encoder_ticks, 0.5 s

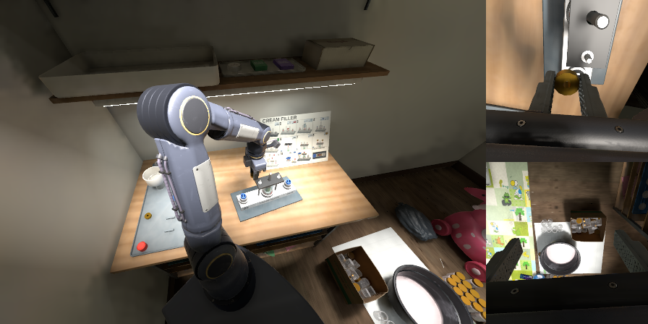R joints -20 -8 -25 102 -24 85 26, 326 -345 341, 0 0 -100, 47 88 0, 110. L joints -11 12 -25 111 -18 54 148, 384 318 195, 0 0 -100, -48 -88 0, 27. Torso joints 555. Base. Head 43 47. Camera 30 54 748, 50 46 -73, 68 -73 0
1820,1956,1768,3206,1779,3011,2343,110,1927,2188,1764,3312,1844,2666,3732,27,555,0,0,2048,2537,2585

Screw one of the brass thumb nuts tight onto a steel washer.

1820,1956,1768,3206,1779,3011,2342,110,1878,2201,1783,3314,1844,2675,3819,24,555,0,0,2048,2536,2585
